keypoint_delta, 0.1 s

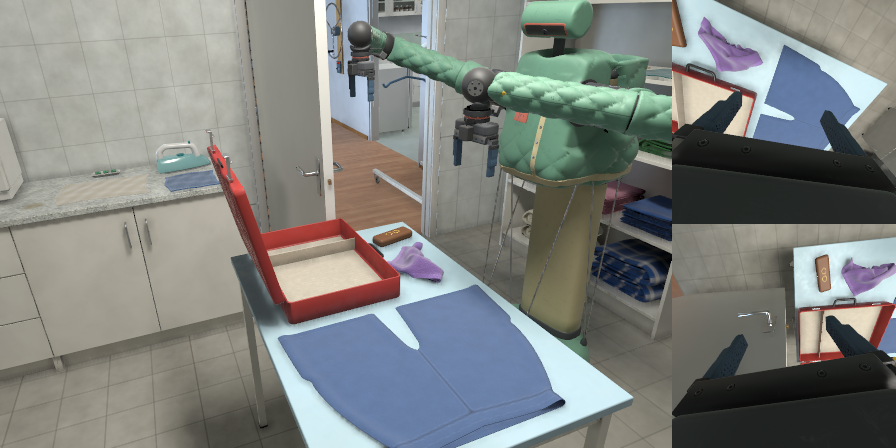R 79 301 1797, 0 100 0, 49 0 -87, 110. L 347 403 1237, 0 100 0, 49 0 -87, 110. Base. Camera 808, -2 41 91, 100 4 0

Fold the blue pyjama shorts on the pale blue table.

R498501503501500499501499499 L498499503501500498501501499 B502508498
